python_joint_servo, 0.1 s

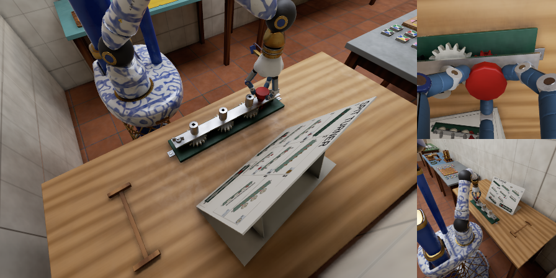R joints -46 34 3 88 -1 59 -6, 398 383 930, -1 0 -100, 56 83 0, 43, tips 0 -30 145, 25 14 146, -26 15 146. Torso joints 498. Base. Camera 773 -45 1423, -51 26 -82, 52 85 -5
arm.servo_j([-0.810, 0.585, 0.048, 1.534, -0.023, 1.024, -0.111])
arm.gripper.move(0.043)
arm.move_thumb(0.000, -0.030, 0.145)
arm.move_index(0.025, 0.014, 0.146)
arm.move_middle(-0.026, 0.015, 0.146)
torso.move(0.498)
base.move(0.000, 0.000, 0.000)

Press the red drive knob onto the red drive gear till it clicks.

arm.servo_j([-0.811, 0.608, 0.048, 1.537, -0.024, 1.005, -0.110])
arm.gripper.move(0.029)
arm.move_thumb(0.000, -0.007, 0.135)
arm.move_index(-0.005, -0.003, 0.128)
arm.move_middle(0.005, -0.002, 0.129)
